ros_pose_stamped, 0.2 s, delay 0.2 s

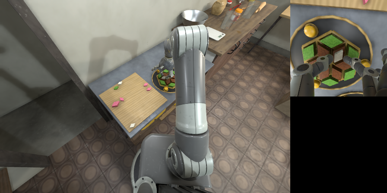R 688 44 62, 1 1 -100, 68 73 2, 26, tips 0 -26 176, 30 112 166, 0 23 178, -30 113 166. Camera 9 162 784, 53 4 -84, 7 -100 0
pose: {position: {x: 0.6875, y: 0.0445, z: 0.0616}, orientation: {x: 0.367, y: 0.930, z: 0.007, w: 0.003}}
gripper: {position: 0.0256}
thumb: {thumb_x: 0.0000, thumb_y: -0.0261, thumb_z: 0.1757}
index: {index_x: 0.0303, index_y: 0.1124, index_z: 0.1664}
middle: {middle_x: 0.0000, middle_y: 0.0228, middle_z: 0.1780}
ring: {ring_x: -0.0303, ring_y: 0.1128, ring_z: 0.1664}

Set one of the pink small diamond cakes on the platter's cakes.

pose: {position: {x: 0.6653, y: 0.0889, z: 0.0960}, orientation: {x: 0.307, y: 0.952, z: 0.008, w: 0.004}}
gripper: {position: 0.0272}
thumb: {thumb_x: 0.0000, thumb_y: -0.0266, thumb_z: 0.1756}
index: {index_x: 0.0303, index_y: 0.1238, index_z: 0.1582}
middle: {middle_x: 0.0000, middle_y: 0.0244, middle_z: 0.1779}
ring: {ring_x: -0.0303, ring_y: 0.1238, ring_z: 0.1575}
